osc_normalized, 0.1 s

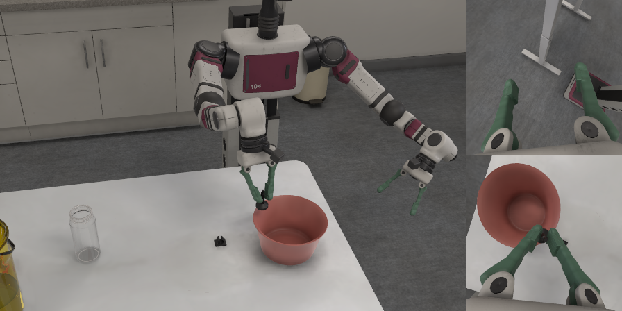R 663 -166 1115, 37 10 -92, 18 -98 -4, 9. L 525 297 911, 27 -62 -73, -71 -64 28, 100. Camera 1697 -483 2016, -79 18 -59, 21 98 2

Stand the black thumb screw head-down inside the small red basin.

[0.046, 0.099, -0.005, -0.007, -0.034, 0.020, 1.00, 0.000, 0.000, 0.000, 0.000, 0.000, 0.000, -1.00]
